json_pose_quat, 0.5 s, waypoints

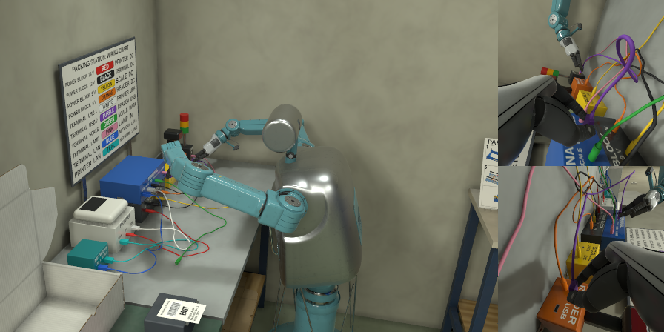R 618 -437 73, 75 -6 -66, 12 99 4, 4, tips 15 33 124, 15 60 126, 7 45 63. L 630 -107 138, 46 -21 -87, 12 98 -17, 4, tips 16 -33 124, 16 -60 126, 7 -45 63. Base. Camera -3 1637 974, 16 -90 -40, -98 -19 4
{"right": {"position": [0.618, -0.437, 0.073], "rotation": [0.411, 0.062, 0.910, -0.007], "gripper": 0.004, "thumb": [0.015, 0.033, 0.124], "index": [0.015, 0.060, 0.126], "middle": [0.007, 0.045, 0.063]}, "left": {"position": [0.630, -0.107, 0.138], "rotation": [0.240, 0.039, 0.965, -0.098], "gripper": 0.004, "thumb": [0.016, -0.033, 0.124], "index": [0.016, -0.060, 0.126], "middle": [0.007, -0.045, 0.063]}, "base": [0.000, 0.000, 0.000]}

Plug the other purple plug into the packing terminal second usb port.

{"right": {"position": [0.639, -0.457, 0.043], "rotation": [0.413, 0.017, 0.911, 0.019], "gripper": 0.000, "thumb": [0.016, 0.040, 0.122], "index": [0.016, 0.053, 0.124], "middle": [0.006, 0.045, 0.065]}, "left": {"position": [0.646, -0.123, 0.124], "rotation": [0.240, 0.038, 0.965, -0.103], "gripper": 0.000, "thumb": [0.017, -0.042, 0.122], "index": [0.017, -0.052, 0.124], "middle": [0.007, -0.045, 0.064]}}
